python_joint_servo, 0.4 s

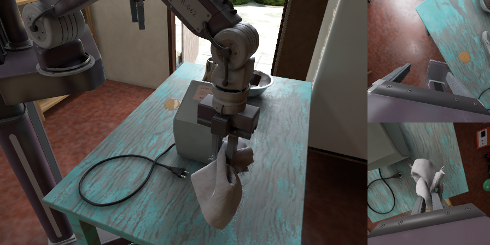R joints 53 52 75 0 53 -91, 340 -562 194, 0 0 -100, 62 -79 0, 18. L joints 13 16 118 0 46 -13, 369 256 284, 0 0 -100, 0 -100 0, 110. Torso joints 712. Camera 95 -936 611, 31 75 -58, 92 -38 0
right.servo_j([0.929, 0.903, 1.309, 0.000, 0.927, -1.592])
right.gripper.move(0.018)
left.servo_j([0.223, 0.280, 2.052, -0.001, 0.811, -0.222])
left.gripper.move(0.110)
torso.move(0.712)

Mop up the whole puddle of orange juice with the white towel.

right.servo_j([0.899, 0.722, 1.543, 0.000, 0.875, -1.562])
right.gripper.move(0.009)
left.servo_j([0.225, 0.280, 2.052, 0.000, 0.810, -0.225])
